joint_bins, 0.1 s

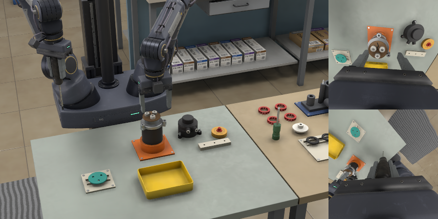R joints 46 -8 55 97 -13 90 -129, 338 -234 326, 0 0 -100, -67 -74 0, 29. L joints -16 24 13 102 -25 66 41, 408 84 175, 0 1 -100, 0 100 1, 83. Torso joints 531. Base. Camera 1968 -352 1146, -82 24 -52, 30 95 -2

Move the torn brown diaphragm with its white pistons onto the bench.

128 128 128 128 128 128 128 43 126 130 128 127 128 128 130 193 128 128 128 128
